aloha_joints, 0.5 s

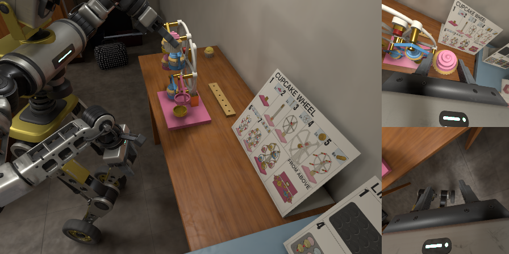R joints 65 64 -64 126 80 -85 47, 388 -213 139, 17 18 -97, 20 -97 -14, 64. L joints 131 24 -94 107 -93 95 113, 453 75 402, 65 15 -74, 46 -86 23, 58. Torso joints 339. Base. Camera 670 -656 768, -15 70 -70, 98 21 0
[2.282, 0.422, -1.638, 1.862, -1.615, 1.659, 1.965, 0.53, 1.135, 1.119, -1.117, 2.191, 1.397, -1.480, 0.827, 0.58, 0.339, 0.000, 0.000, 0.000]

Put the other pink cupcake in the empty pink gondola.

[2.183, 0.275, -1.796, 2.125, -1.765, 1.661, 2.259, 0.49, 1.136, 1.120, -1.116, 2.191, 1.400, -1.480, 0.826, 0.58, 0.339, 0.000, 0.000, 0.000]
